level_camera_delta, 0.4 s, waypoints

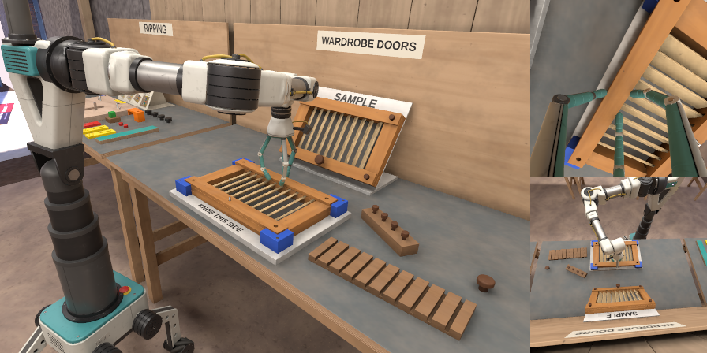R 48 485 1032, -1 100 1, -72 0 -69, 51, tips 0 -33 201, 26 17 201, -27 17 201. Base. Camera 549, 0 42 91, 100 0 0

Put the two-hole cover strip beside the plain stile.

R499502500500500500513t500493500i507504500m493504500 B500500500
